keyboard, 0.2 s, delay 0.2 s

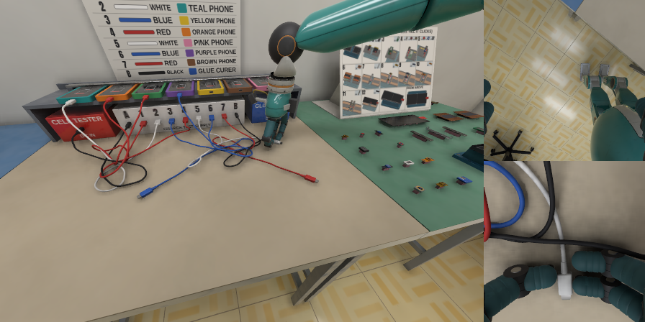R 90 258 404, 0 100 0, 49 0 87, 12, tips 0 -15 128, 12 14 130, -12 14 130. L -401 -234 -157, 0 100 0, 70 0 72, 126, tips 0 75 145, 12 -74 147, -12 -74 147. Base. Head -46 39. Camera 256, 0 63 78, 100 0 0

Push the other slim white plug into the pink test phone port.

R> x12 thumb 0 4 -1 index 0 -2 -1 middle 0 -3 -1
